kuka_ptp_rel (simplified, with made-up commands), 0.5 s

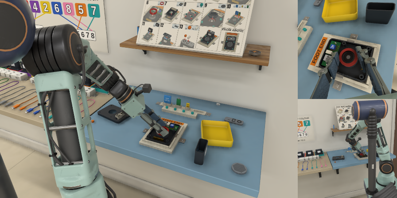R joints -75 13 -38 117 -43 56 110, 459 125 53, 47 -48 -74, -72 -69 0, 46. Torso joints 143. Base. Camera -148 -317 578, 68 56 -48, 63 -77 -1

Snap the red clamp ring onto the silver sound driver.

PTP_REL {A1 0.31, A2 1.00, A3 0.09, A4 0.58, A5 -0.01, A6 -1.33, A7 0.71}
GRIP(31.4)
